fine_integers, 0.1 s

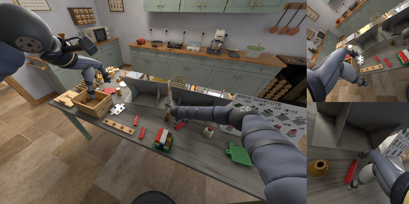R 608 -210 54, -2 1 -100, 54 -84 -2, 96, tips 15 -12 123, 24 106 124, 6 106 125, -10 40 66, -21 40 59. L 460 204 484, 0 0 -100, -99 14 0, 93, tips 15 7 124, 23 -101 126, 7 -100 125, -10 -40 66, -22 -40 59. Base. Head 0 43. Camera 133 0 711, 73 0 -68, 0 -100 0
60784,-20973,5354,-29990,-8818,175,9600,1510,-1200,12309,2354,10582,12424,584,10585,12536,-996,4016,6619,-2116,3952,5919,45952,20381,48430,-20562,23740,-19,9285,1494,736,12411,2342,-10058,12564,657,-10040,12508,-983,-4036,6611,-2162,-3960,5936,0,0,0,1,7508

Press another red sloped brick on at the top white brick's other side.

60756,-21010,5376,-30002,-8853,103,9600,1514,-1205,12330,2347,10600,12453,578,10532,12530,-1004,3985,6574,-2085,3875,5993,45921,20352,48431,-20561,23742,-20,9276,1507,776,12400,2346,-10053,12566,654,-10056,12508,-988,-4048,6549,-2172,-3971,5888,0,0,0,21,7506
